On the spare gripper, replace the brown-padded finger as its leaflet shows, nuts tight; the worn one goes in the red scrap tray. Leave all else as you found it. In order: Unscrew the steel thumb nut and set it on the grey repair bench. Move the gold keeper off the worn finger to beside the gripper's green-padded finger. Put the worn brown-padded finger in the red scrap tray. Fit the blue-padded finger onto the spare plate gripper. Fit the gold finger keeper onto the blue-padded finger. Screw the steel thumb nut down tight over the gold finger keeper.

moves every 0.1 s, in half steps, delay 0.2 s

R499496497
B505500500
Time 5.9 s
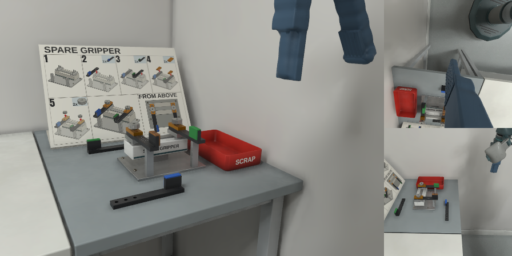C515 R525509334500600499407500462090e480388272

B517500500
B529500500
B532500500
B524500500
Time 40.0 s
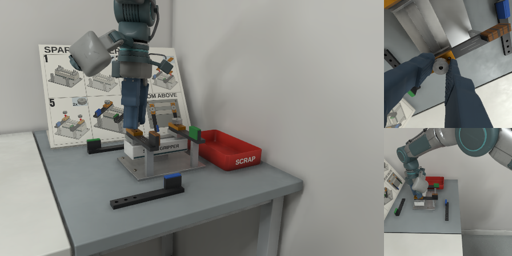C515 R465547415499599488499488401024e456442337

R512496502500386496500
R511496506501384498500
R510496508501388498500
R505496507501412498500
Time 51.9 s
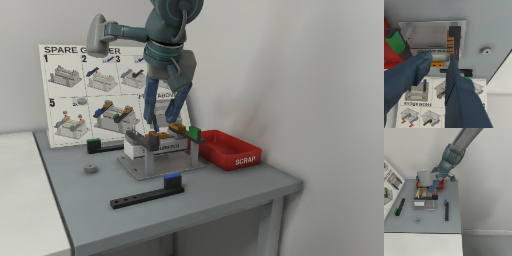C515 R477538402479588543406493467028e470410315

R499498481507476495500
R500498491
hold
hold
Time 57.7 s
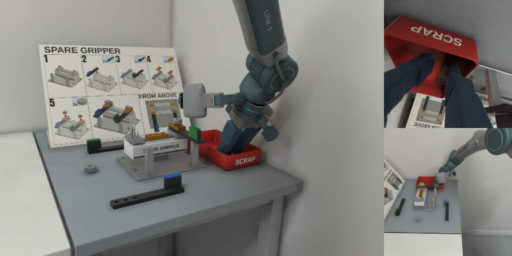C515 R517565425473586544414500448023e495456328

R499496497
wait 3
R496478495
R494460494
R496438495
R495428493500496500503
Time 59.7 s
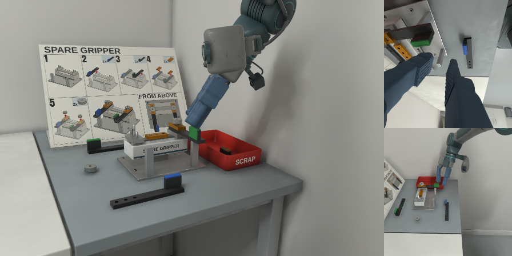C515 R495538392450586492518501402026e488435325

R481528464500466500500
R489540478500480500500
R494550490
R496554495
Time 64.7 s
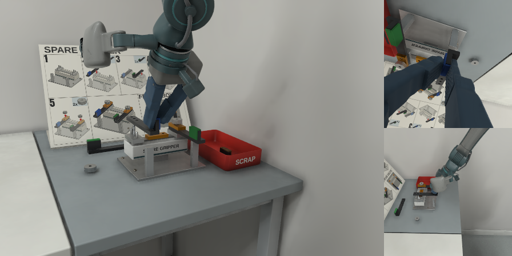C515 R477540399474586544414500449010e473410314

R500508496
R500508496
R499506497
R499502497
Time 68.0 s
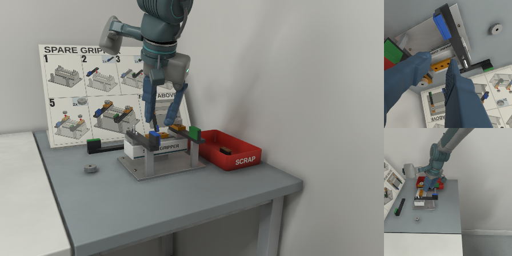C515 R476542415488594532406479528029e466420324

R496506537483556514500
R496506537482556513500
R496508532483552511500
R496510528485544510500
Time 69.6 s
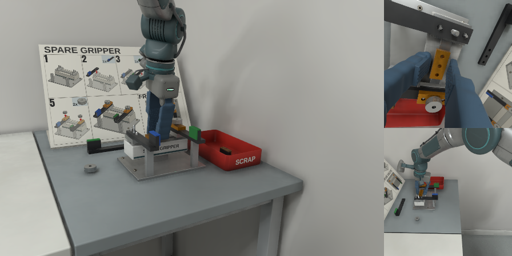C515 R476555428490598516450481585029e465444336

hold
R497498496500500500485
hold
hold
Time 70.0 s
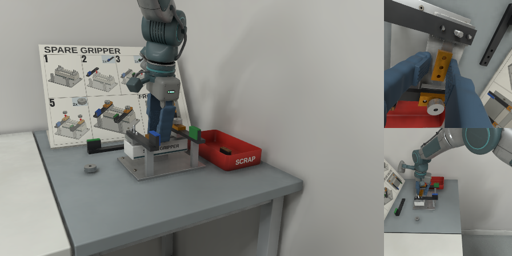C515 R476555428490598516450481585027e465444336

R499496497
hold
R499496497500500500492
hold
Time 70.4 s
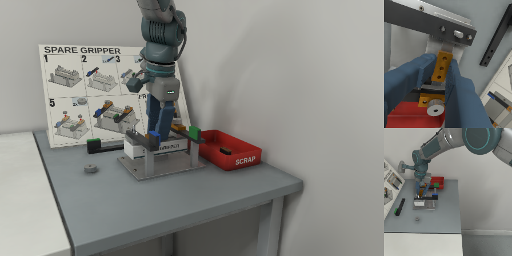C515 R476556428490598516450481585021e465444336

hold
R499476497
R497456496502496501500
R491448491500478500500
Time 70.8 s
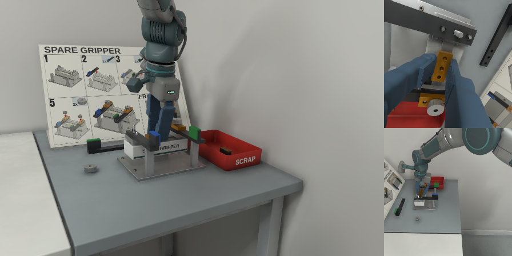C515 R476554428490598516450481585020e465443336

R484456484500456500500
R477466483500434500500
R475476479500420500500
R474480477500416500500
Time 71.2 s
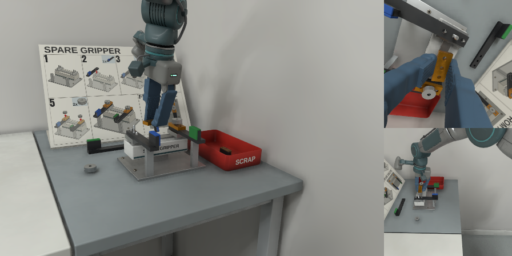C515 R473545426486598513427481566020e465438334

R472480476500414500500
R473478474498414499500
R473480474498414499500
R474484477498416499500
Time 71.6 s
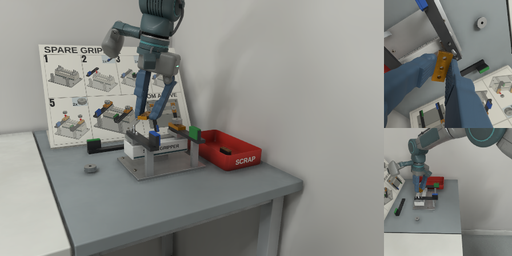C515 R467541421481598502402481509020e463438334

R478488479498424499500
R483500481500444500500
R489512487499464502500
R496524491499482502500
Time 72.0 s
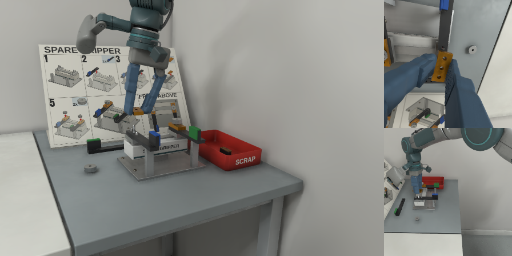C515 R463540417483598492412482457020e460439335

R498526495
R499514497
hold
R497496496501500498500
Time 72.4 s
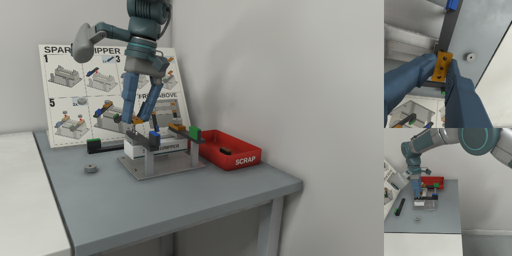C515 R462545417483598490416480450020e460443337

hold
hold
R499504497
R501508498
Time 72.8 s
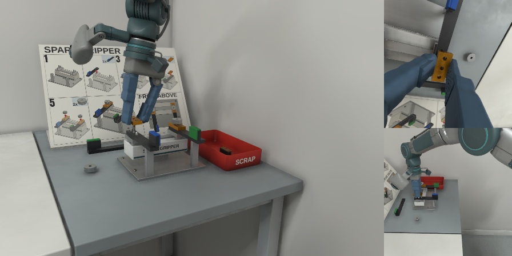C515 R462545417484598490416481450020e460443337

R499510497
R499506497500500500500
hold
R499498497
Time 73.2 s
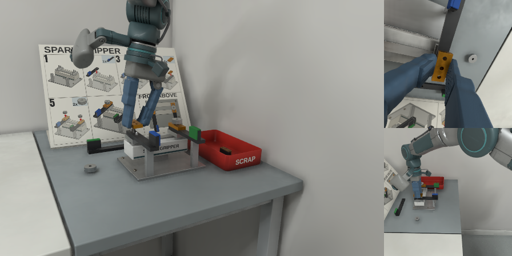C515 R462547417484598490416481450020e460444337

hold
hold
R499506497
R499514497
R497516496
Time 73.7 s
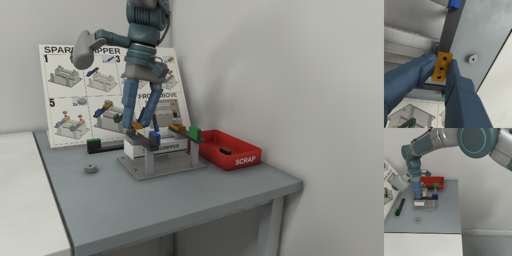C515 R463548417484598490416481450020e460445337

R497512496
hold
R499500497500500500510
R499500497500500500508
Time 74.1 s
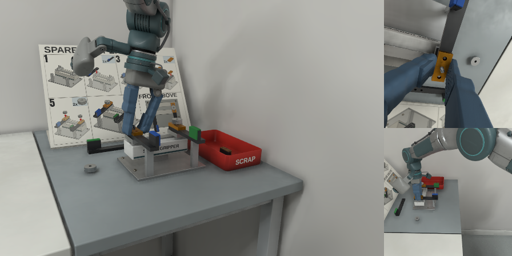C515 R462551417484598490416481450020e460447338

hold
hold
hold
hold
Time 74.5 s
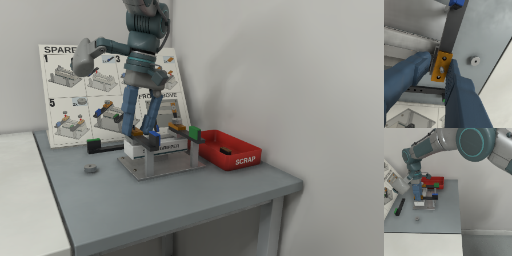C515 R462551417484598490416481450029e460447338

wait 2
R498482495
R497466494
R494446494
R494438494500496500510
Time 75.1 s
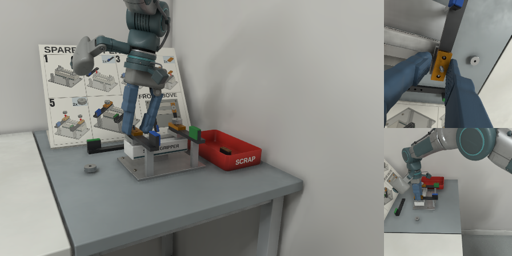C515 R462548417484598490416481450029e460445337

R490446490500484500500
R483468481501470498500
R471496473504452497500
R465516467504436497500
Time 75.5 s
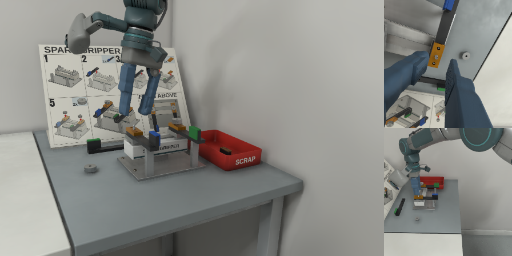C515 R460539415485598489422481440039e458438335

R459532462504426497500
R458538461504422497500
R456538460504422497500
R458538461504424497500
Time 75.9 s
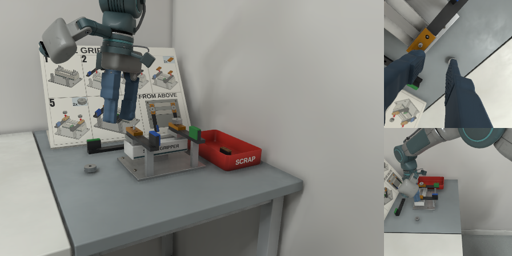C515 R452545408494599486463485409039e451434334

R464540466504434497500
R472542476503448499500
R485540485502470501500
R495534493
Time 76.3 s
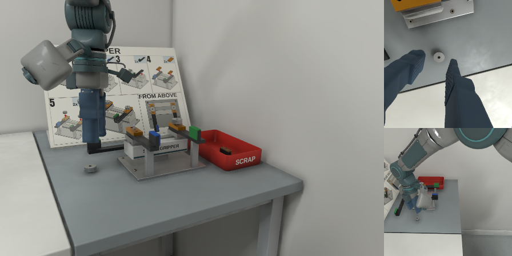C515 R444554401501599488511488401039e444432333

R499520497
hold
hold
R498496495501500498500
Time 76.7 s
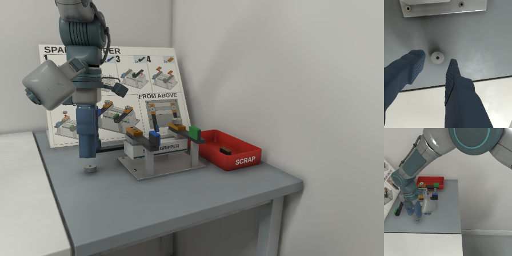C515 R444560401501599488515488402039e444435335

hold
R499496497
hold
hold
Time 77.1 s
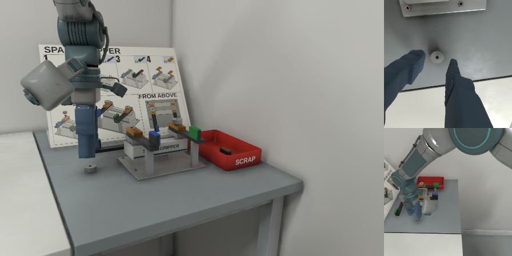C515 R444559401502599488515488402039e443435334

hold
R501496498
hold
hold
hold
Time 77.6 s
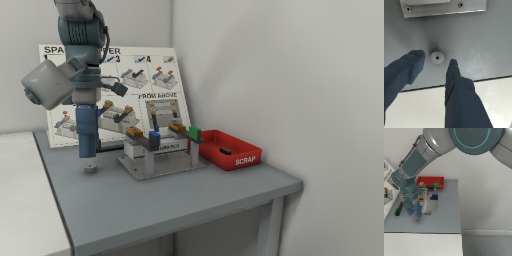C515 R444559401502599488515488402039e444435334

R498516499500500500497
R498536499
R499542497
R499534497
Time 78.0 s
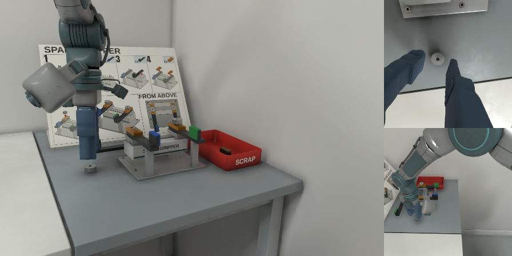C515 R444563401502599488515488402038e444438336

R498520499
R498512504
hold
hold
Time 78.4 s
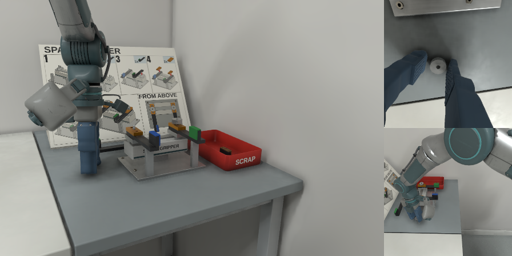C515 R444569402502599488515488402036e444442337

hold
R499498497500500500465
R499498497
hold
hold
